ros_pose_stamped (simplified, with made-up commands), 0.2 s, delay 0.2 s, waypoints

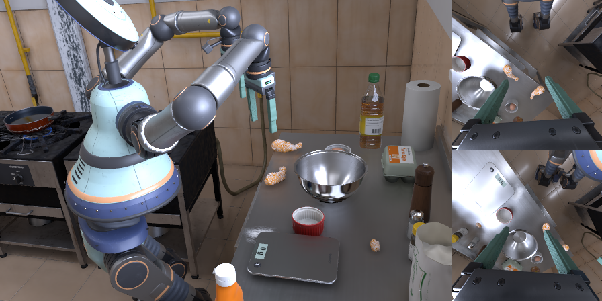R 324 -330 317, 8 6 -99, -2 100 6, 76. L 402 -53 312, 0 0 -100, 0 100 0, 80. Camera -263 -1259 799, 40 80 -45, 87 -49 -9
right_pose: {position: {x: 0.3240, y: -0.3297, z: 0.3166}, orientation: {x: -0.011, y: 0.999, z: 0.031, w: 0.040}}
right_gripper: {position: 0.0760}
left_pose: {position: {x: 0.4018, y: -0.0526, z: 0.3122}, orientation: {x: 0.000, y: 1.000, z: 0.000, w: 0.000}}
left_gripper: {position: 0.0800}

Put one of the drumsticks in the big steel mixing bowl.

right_pose: {position: {x: 0.3364, y: -0.3150, z: 0.2541}, orientation: {x: -0.034, y: 0.981, z: 0.113, w: 0.157}}
right_gripper: {position: 0.0720}
left_pose: {position: {x: 0.3946, y: -0.0003, z: 0.3132}, orientation: {x: 0.000, y: 1.000, z: 0.000, w: 0.000}}
